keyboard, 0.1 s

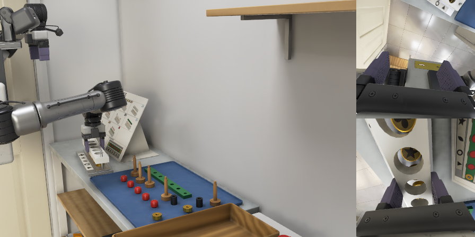R -378 528 1786, 0 100 0, 93 0 37, 54. L -562 128 1746, 0 100 0, 60 0 -80, 94. Base. Camera 596, -1 22 97, 100 3 0

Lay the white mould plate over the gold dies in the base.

R> f6 x10
